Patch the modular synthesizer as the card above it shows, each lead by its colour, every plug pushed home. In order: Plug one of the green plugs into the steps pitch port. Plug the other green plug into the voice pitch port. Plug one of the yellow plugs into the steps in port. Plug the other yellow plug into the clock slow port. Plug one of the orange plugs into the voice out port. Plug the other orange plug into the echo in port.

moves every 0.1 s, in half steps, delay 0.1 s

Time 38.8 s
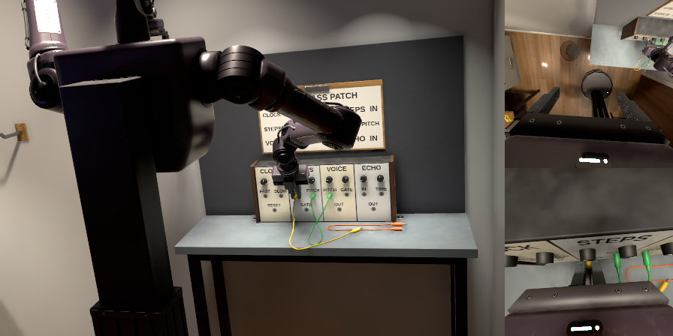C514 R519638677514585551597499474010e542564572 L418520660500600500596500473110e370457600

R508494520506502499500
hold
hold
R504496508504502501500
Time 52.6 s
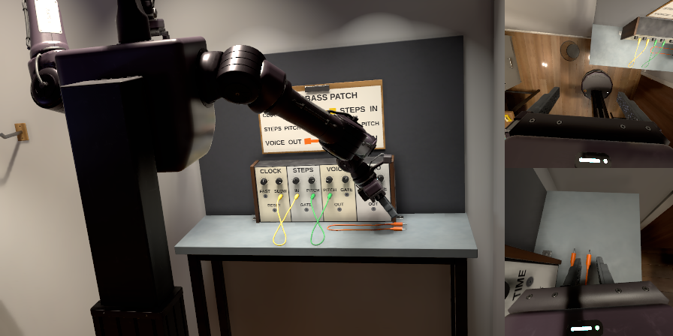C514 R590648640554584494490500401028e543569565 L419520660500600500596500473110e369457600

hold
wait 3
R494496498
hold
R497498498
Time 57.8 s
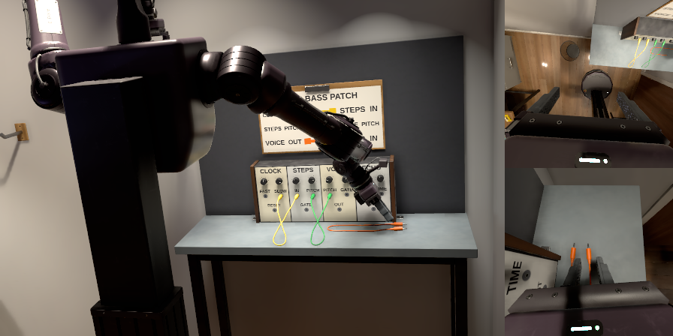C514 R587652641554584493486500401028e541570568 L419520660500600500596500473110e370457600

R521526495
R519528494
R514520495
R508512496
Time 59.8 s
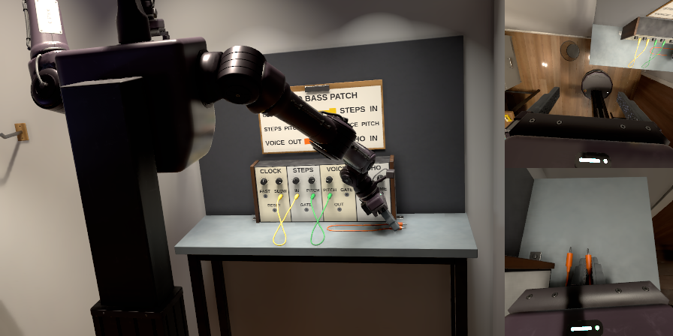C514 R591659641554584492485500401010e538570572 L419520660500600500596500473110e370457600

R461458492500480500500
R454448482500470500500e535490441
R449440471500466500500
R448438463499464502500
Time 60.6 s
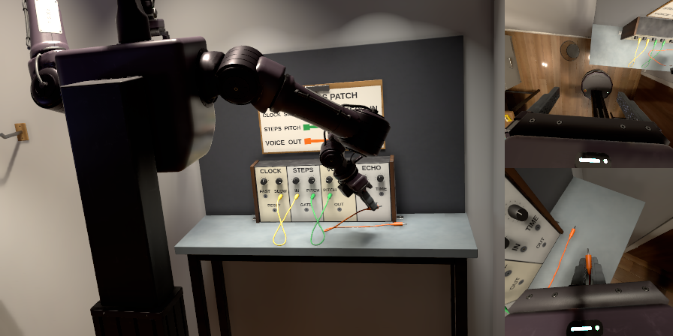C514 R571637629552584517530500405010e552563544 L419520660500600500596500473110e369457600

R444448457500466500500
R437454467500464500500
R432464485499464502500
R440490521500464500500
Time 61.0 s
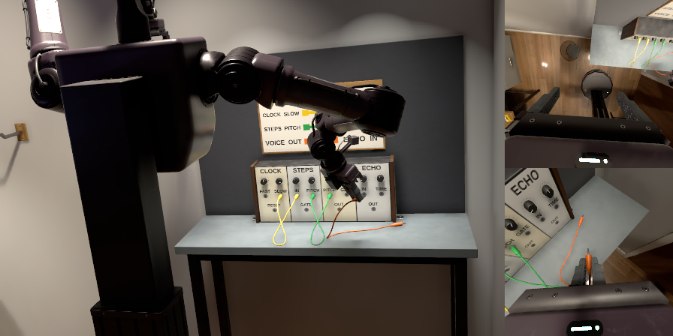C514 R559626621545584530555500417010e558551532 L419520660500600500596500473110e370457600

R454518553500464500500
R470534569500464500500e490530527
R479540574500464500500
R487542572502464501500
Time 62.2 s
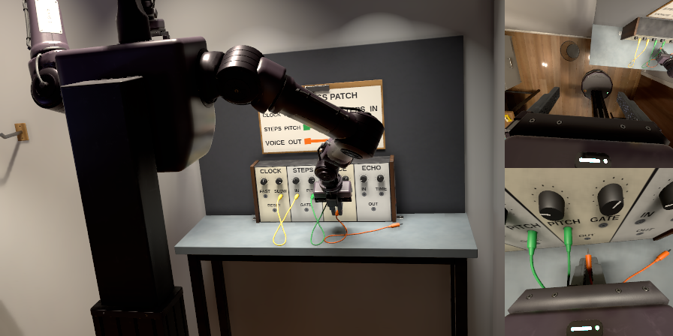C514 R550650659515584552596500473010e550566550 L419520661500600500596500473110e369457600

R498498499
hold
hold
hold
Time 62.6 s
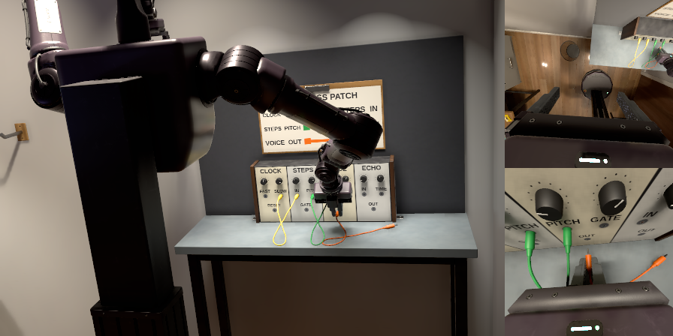C514 R550651659515584552596500473010e550566551 L419520660500600500596500473110e369457600

R498498499
hold
hold
hold
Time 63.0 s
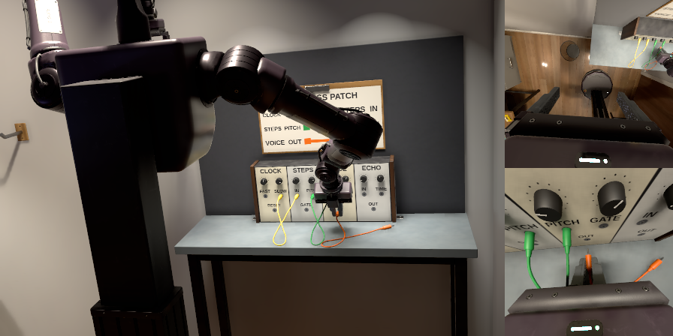C514 R550651659515584552596500473010e550566551 L419520660500600500596500473110e369457600

hold
R501498498
hold
hold
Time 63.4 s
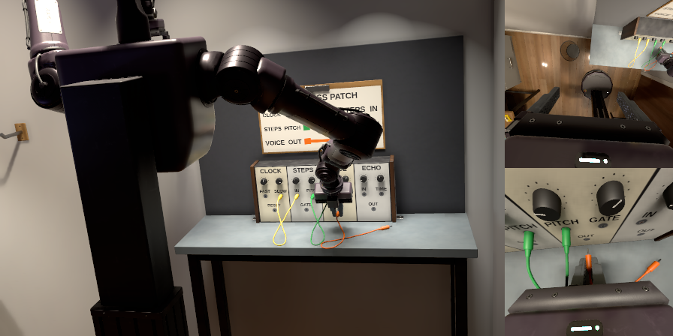C514 R550651659515584552596500473010e550566551 L419520660500600500596500473110e369457600

hold
hold
hold
hold
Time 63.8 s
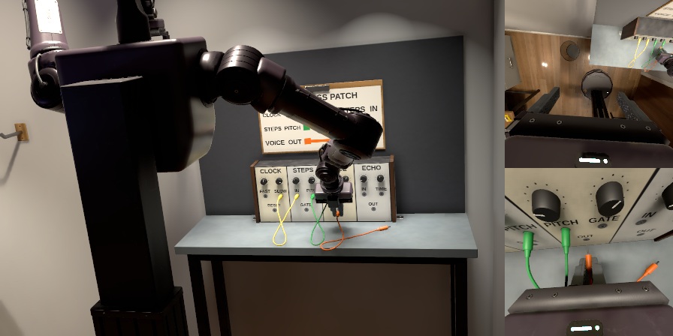C514 R550651659515584552596500473010e550566551 L419520660500600500596500473110e369457600

hold
R499498509
R499498519499498502500
R502496518
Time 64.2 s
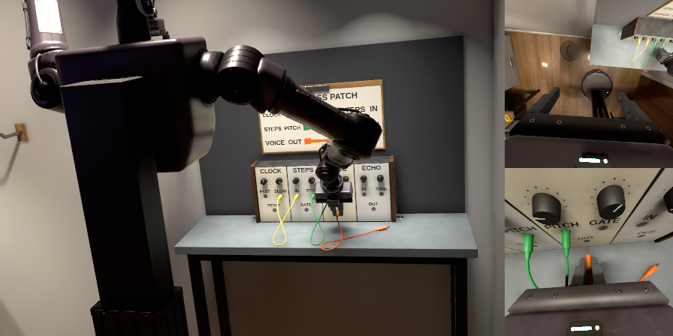C514 R550651661515584552596500473010e549566551 L419520660500600500596500473110e369457600

R501498513
R502498511
R502496511
R502496514
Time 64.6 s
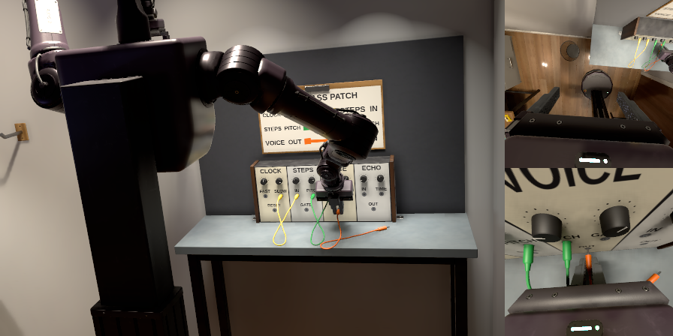C514 R551651664514585552596500474010e548567555 L419520660500600500596500473110e369457600

R503496520503500500500
R505496528
R506494529506502499500
R507494527
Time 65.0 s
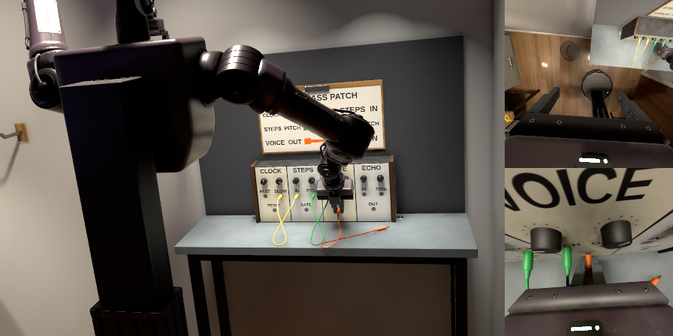C514 R552651667514585551597500474010e547568558 L419520659500600500596500473110e370457600

hold
hold
hold
R501494508503500500500e505494504
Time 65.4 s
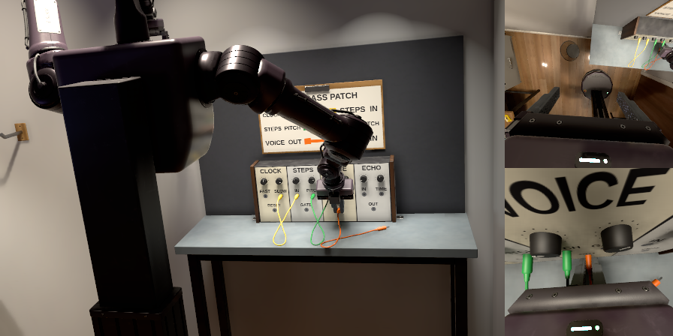C514 R552651667514585552596500474010e546568559 L418520660500600500596500473110e370457600

R497496498501500498511
R496496495
hold
hold
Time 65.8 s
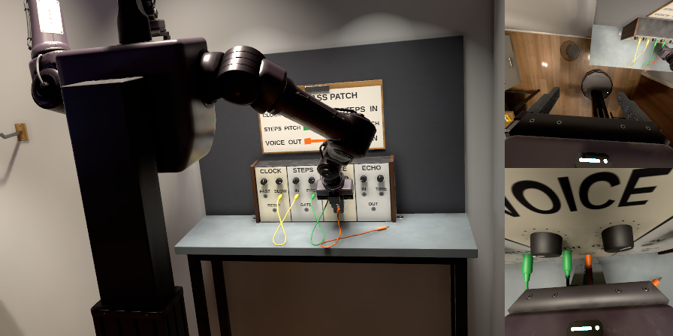C514 R552651667514585552596500474013e547567558 L419520661500600500596500473110e370457600

hold
hold
R495496496
R493484490
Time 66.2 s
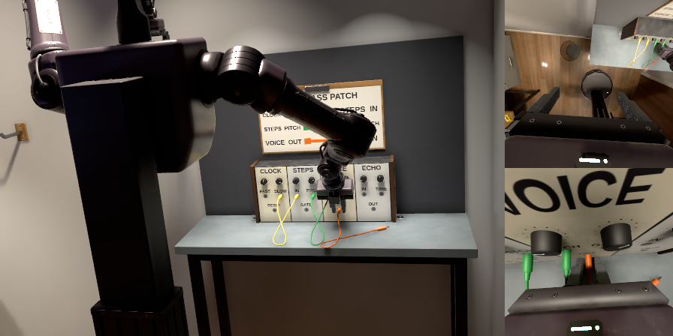C514 R552651667514584552596500474021e547567558 L419520660500600500596500473110e370457600

R493470483500502500500
R495462479500510500500
R498460479500520500500
R506454477500528500500
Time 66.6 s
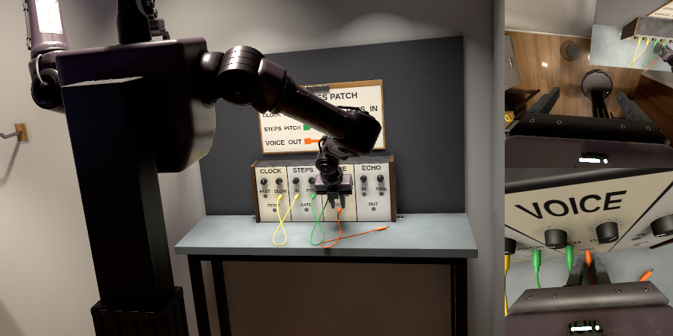C514 R551644663517584551595500468021e550565554 L419520660500600500596500473110e370457600

R516448477500532500500
R526450474500532500500
R531454473500534500507
R538462471500534500500
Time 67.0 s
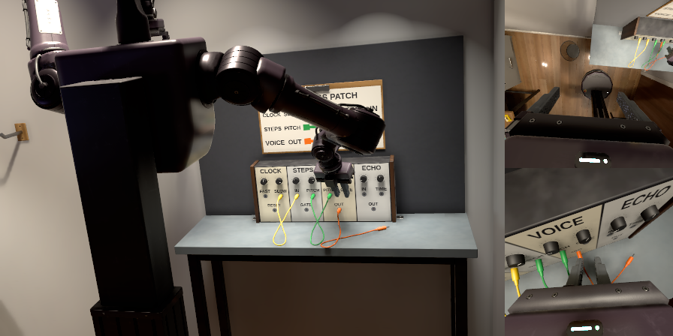C514 R556634658529584546584500446021e551564551 L419520660500600500596500473110e370457600

R542474469500534497500
R545494466498534499500
R545510466500532500500e500498500
R542524469501532498500
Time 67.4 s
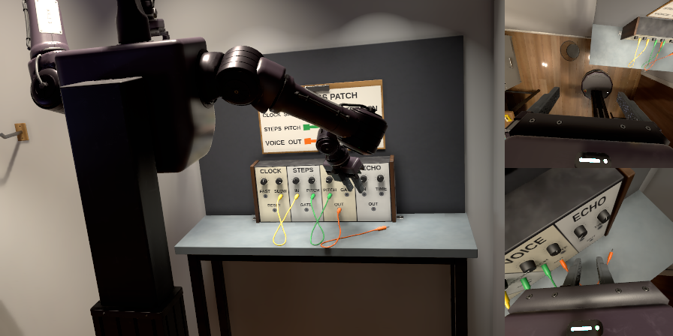C514 R566631651540584536567500426028e552563549 L419520660500600500596500473110e370457600

R540534472501534498500
R532542476500534500500
R526546477500532500500
R521546481500528500500
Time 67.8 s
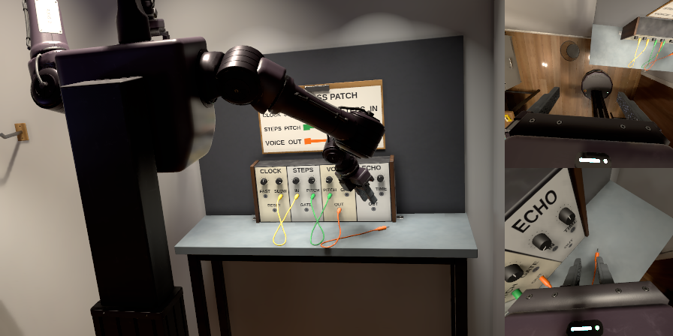C514 R575639646548584525546500411028e551565550 L419520660500600500596500473110e370457600

R516540484500524500500
R507528490501514498500
R502516494
R500506497
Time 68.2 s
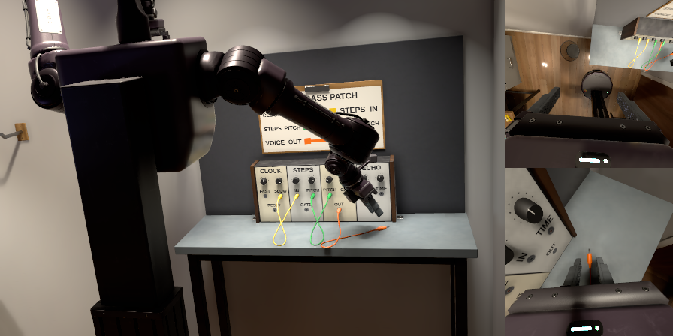C514 R578648643551584518533500406028e547569552 L419520660500600500596500473110e369457600

hold
hold
hold
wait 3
R502520501498504499500
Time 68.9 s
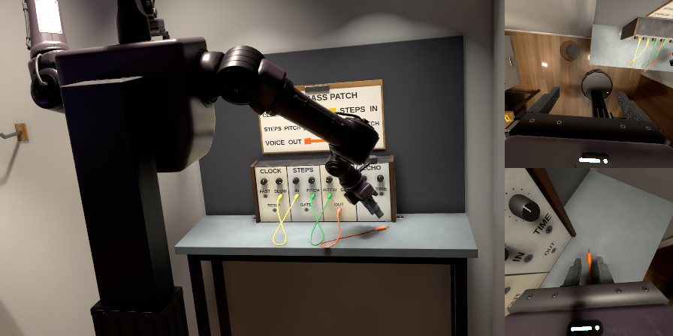C514 R578648643551584519533500406028e547569552 L419520660500600500596500473110e370457600

R508544503498506499500
R509548504
R509540501
R504526501
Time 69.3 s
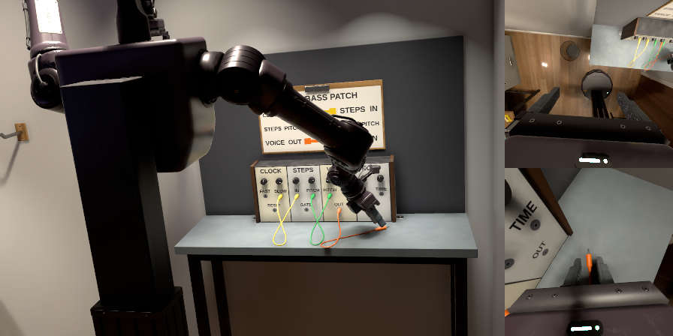C514 R580657644552584516531499405028e545571556 L419520660500600500596500473110e370457600

R501514498
hold
hold
hold
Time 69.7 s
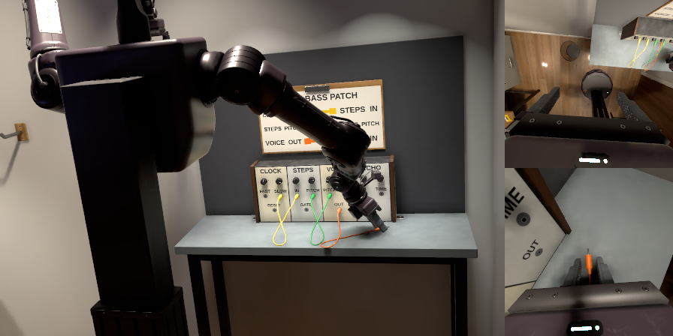C514 R581660644552584517531500405028e544572557 L419520660500600500596500473110e369457600

R498498499500500500472
hold
hold
hold
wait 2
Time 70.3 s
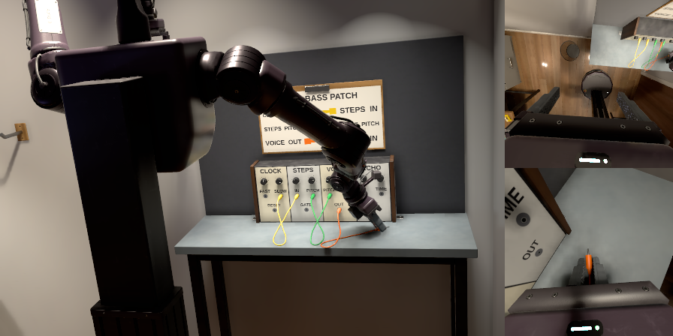C514 R581661644552584516531500405011e544572557 L419520660500600500596500473110e370457600

hold
hold
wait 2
R494484498
R491472496500498500500
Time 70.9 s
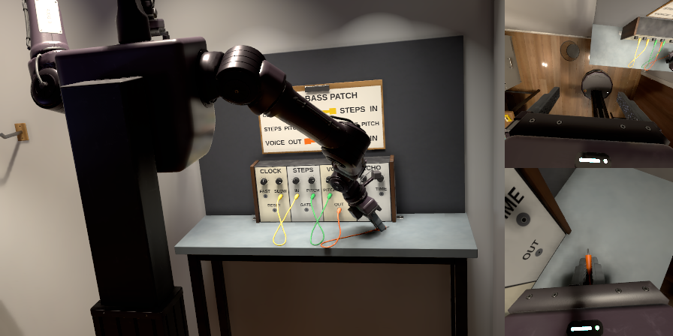C514 R581660644552584516531500405010e544572557 L419520660500600500596500473110e369457600

R489470495500490500500e515486489
R491474496500480500500
R491470499500472500500
R490466500502468501500
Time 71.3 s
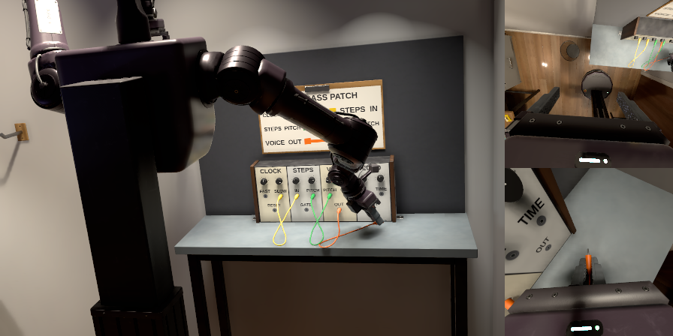C514 R579654644550584522541500409010e547569553 L419520660500600500596500473110e370457600

R487464501500466500500
R486466502500466500500
R485466504500466500500
R482466504500466500500
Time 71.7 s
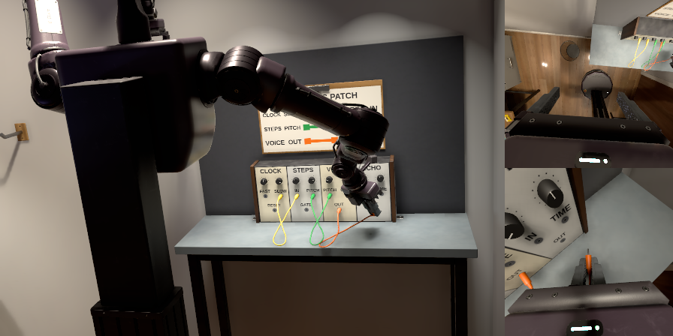C514 R577647645542584534563500423010e552563547 L419520660500600500596500473110e370457600

R482466504500466500500
R480466503500466500500
R478468506500466500500
R477472511500466500500
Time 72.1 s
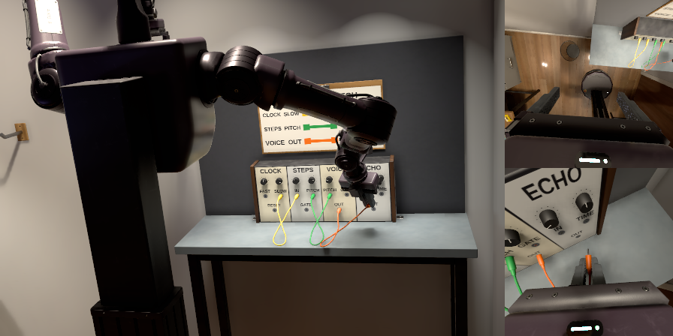C514 R573640646532584544581500442010e556557542 L419520660500600500596500473110e370457600

R480480518500466500500
R485490524500466500500
R493500527500470500500
R500504524500476500500
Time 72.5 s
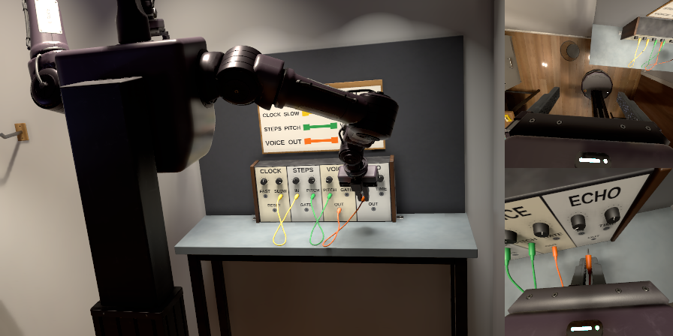C514 R569637650519584551594500465010e557554542 L419520660500600500596500473110e370457600

R501504516500486500500
R500502510e497502518
hold
hold
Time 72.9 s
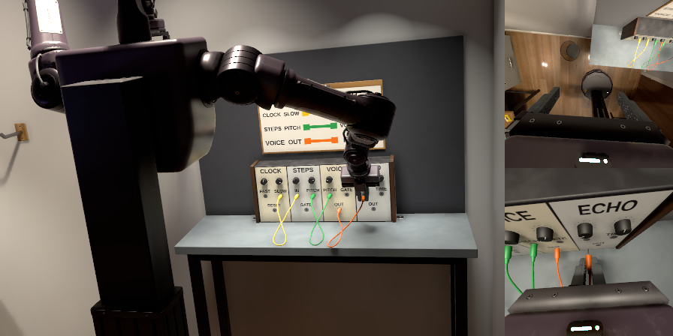C514 R570638654515584552596500473010e557555545 L419520660500600500596500473110e370457600

hold
hold
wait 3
R499496509
R500496517499498502500
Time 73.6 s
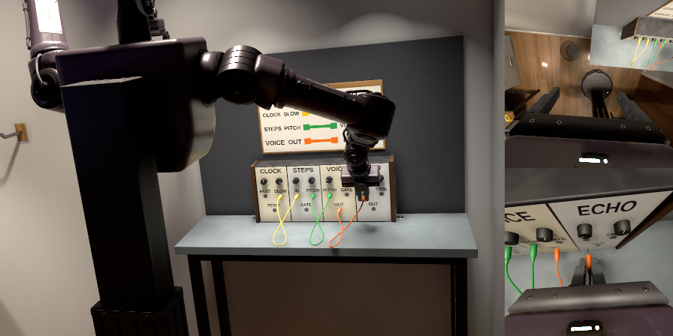C514 R570638654515584552596500473010e557555546 L419520660500600500596500473110e369457600

R502498518
R501498516
R500498510
R502496511
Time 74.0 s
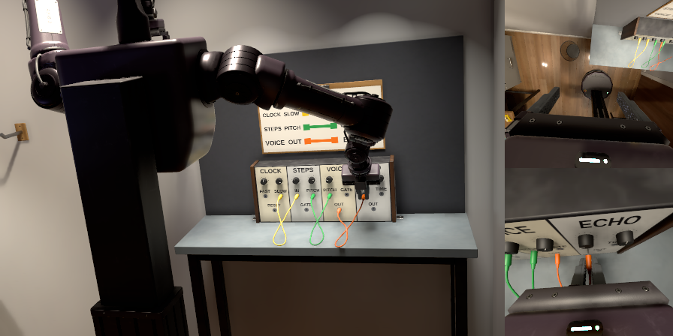C514 R571638658513585552597501474010e555557550 L419520660500600500596500473110e369457600

R504496515
R504496522
R506494526504502498500
R506494529
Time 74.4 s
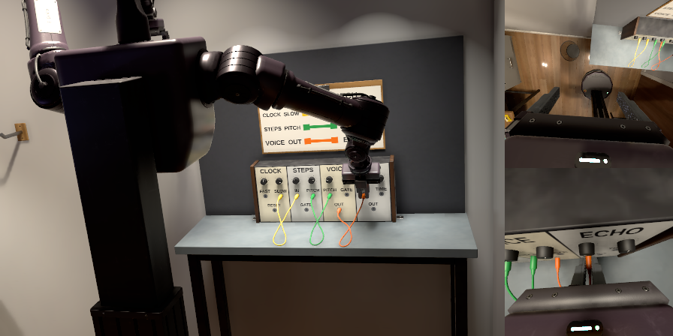C514 R571638661513585551597500474010e554558553 L419520660500600500596500473110e370457600

R507492527
hold
R505492521508500499500
hold
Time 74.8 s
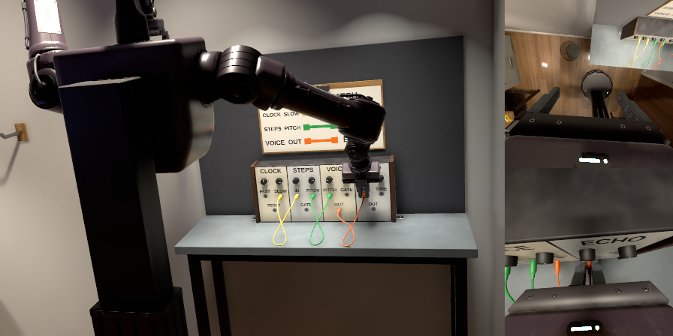C514 R572638662514585550597500474010e553558555 L419520660500600500596500473110e370457600

hold
R500494507504502498500
R498496496503502500511
R496496495
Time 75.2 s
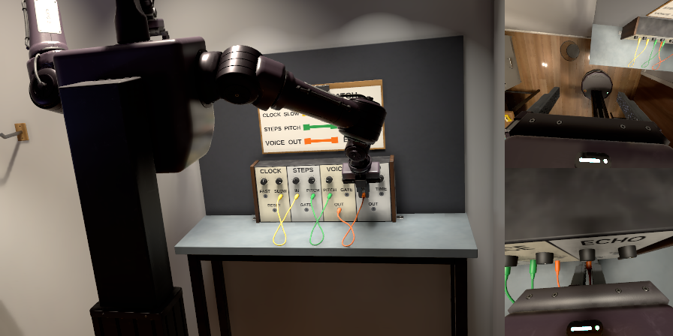C514 R572638662514585551597500474010e554558555 L419520660500600500596500473110e370457600

hold
hold
hold
hold
